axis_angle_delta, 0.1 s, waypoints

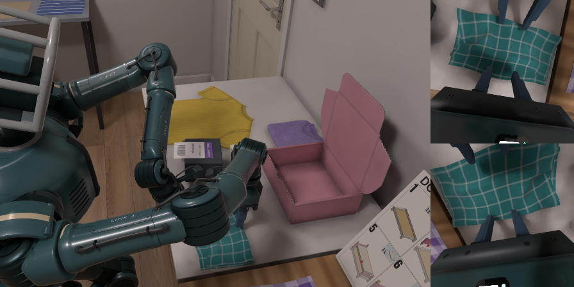R 497 -30 35, -10 -1 -99, 0 100 -1, 39. L 382 -28 35, 46 0 -89, 0 -100 0, 41. Base. Camera 249 -710 830, 20 76 -61, 97 -23 3

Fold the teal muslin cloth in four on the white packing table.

right position: 0.0 0.0 0.0
left position: 0.0 0.1 0.1
base: 0.0 0.0 0.0
